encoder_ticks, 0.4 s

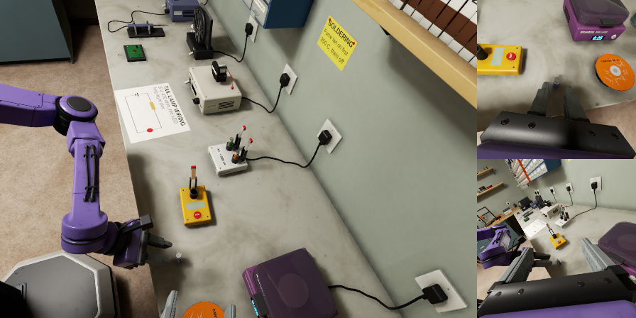R joints 153 96 29 108 -13 -62 138, 503 -300 255, 42 86 -30, 85 -49 -21, 94. L joints 63 6 93 103 -11 102 45, 472 -130 70, 67 -21 -71, -30 -95 0, 30. Torso joints 714. Camera 448 -359 783, 35 50 -79, 92 -36 17
3786,3140,2375,3275,1903,1347,3613,94,2769,2121,3106,3215,1923,3207,2560,30,714

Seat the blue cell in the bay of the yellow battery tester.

3786,3140,2375,3275,1903,1347,3613,94,2736,2101,3111,3129,1930,3124,2568,30,714
